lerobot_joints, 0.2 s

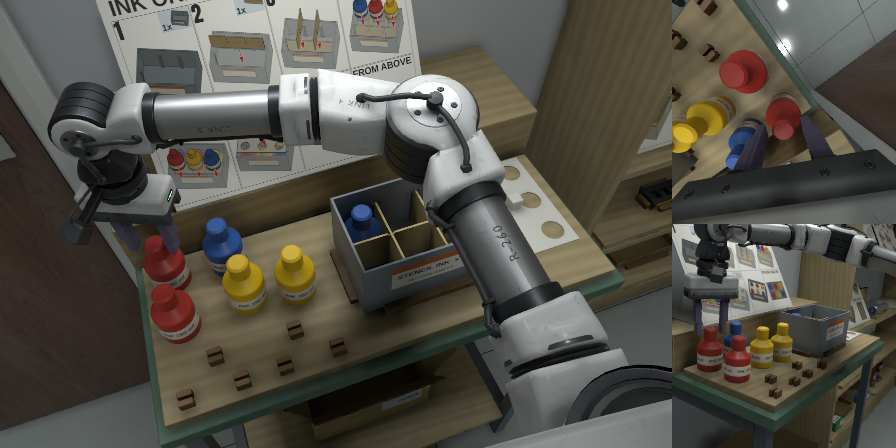R joints -2 103 -92 79 -77 90 -82, 683 396 116, 0 0 -100, 30 95 0, 47. Torso joints 590. Camera 199 205 716, 60 -9 -79, -20 -98 -5
{"j1.pos": -1.7, "j2.pos": 102.9, "j3.pos": -92.2, "j4.pos": 79.1, "j5.pos": -77.0, "j6.pos": 90.1, "j7.pos": -81.9, "grip.pos": 42, "t1.pos": 589.8}

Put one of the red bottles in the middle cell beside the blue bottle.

{"j1.pos": -1.5, "j2.pos": 102.3, "j3.pos": -92.7, "j4.pos": 79.7, "j5.pos": -77.6, "j6.pos": 89.3, "j7.pos": -81.6, "grip.pos": 38, "t1.pos": 589.9}
